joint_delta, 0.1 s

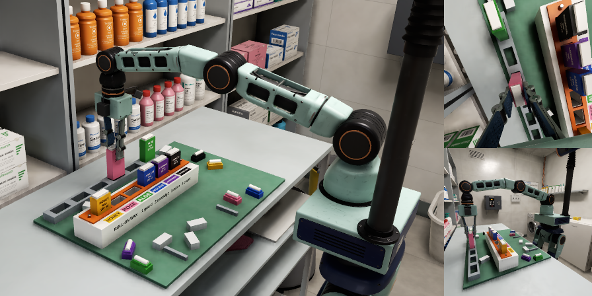R joints -6 71 -3 31 2 79 98, 726 64 122, -1 0 -100, -100 5 1, 24. Torso joints 436. Base. Camera -249 1133 847, 44 -78 -44, -85 -52 6

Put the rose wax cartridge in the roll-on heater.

R491458498534500507507477 B500500500
